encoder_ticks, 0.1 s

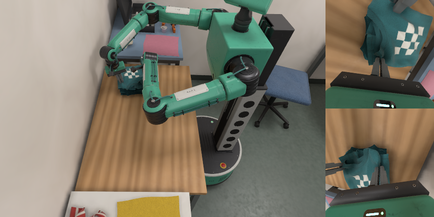R joints 90 17 -106 70 -75 85 -51, 650 -84 82, -23 -4 -97, 95 19 -24, 4. L joints 76 15 -91 105 66 -73 103, 506 -93 80, 16 -26 -95, 18 -94 29, 4. Torso joints 627. Base. Camera 499 923 999, -8 -64 -76, -100 6 5
3072,2237,842,2840,1190,3019,1471,4,2917,2215,1008,3238,2803,1212,3225,4,627,0,0,2048

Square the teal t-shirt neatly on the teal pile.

3071,2238,840,2843,1185,3013,1473,6,2914,2218,1009,3239,2802,1218,3224,6,627,0,0,2048
